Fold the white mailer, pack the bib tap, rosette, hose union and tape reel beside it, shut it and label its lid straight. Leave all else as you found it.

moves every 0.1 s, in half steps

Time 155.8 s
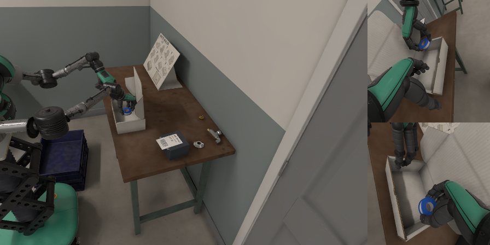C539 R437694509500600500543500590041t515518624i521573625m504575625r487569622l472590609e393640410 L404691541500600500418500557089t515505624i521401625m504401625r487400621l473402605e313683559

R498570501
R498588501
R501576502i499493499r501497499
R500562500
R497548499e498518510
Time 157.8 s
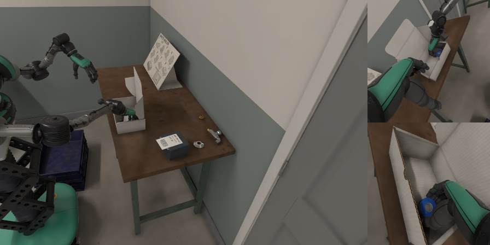C539 R436717509500600500543500590058t515510624i521582625m504583625r488579622l472595607e393651412 L375665538501600500404501526089t515505624i521401625m504401625r487400621l473402605e295674570

R500416500i500505500m500504500l500503499 L479480498
R502402499i500499500l499500500
R502406499l500498501e501456493
R499432494500498500500i500499500l500497501e501464488
R494464485500496500500l500496502
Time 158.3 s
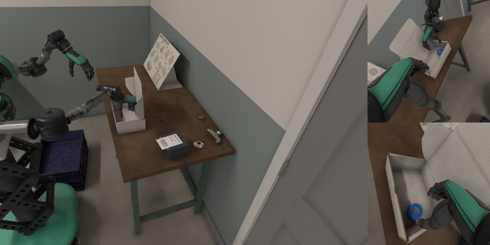C539 R437696509500600500543500590066t515506624i521587625m504587625r488587621l472596607e394641410 L372663538500600500403500523089t515505624i521401625m504401625r487400621l473402605e294672571

R488490459498496501500l500496502
R485494436501496502500l500496501
R480498413501496502500l500496501
R477498402500496500500
R471498396498496501500e485492396 L499498498
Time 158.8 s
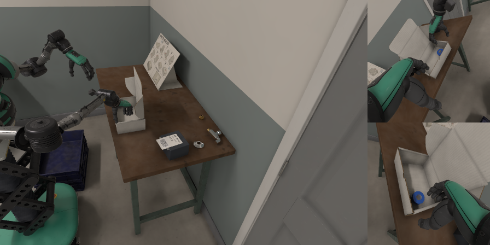C539 R433694495500600500540500592066t515506624i521587625m504587625r488587621l473587610e394640392 L372663538500600500403500523089t515505624i521401625m504401625r487400621l473402605e294672571

R471498396e477490399
R472498397501496502500
R475502403
R482502435498498501500
hold
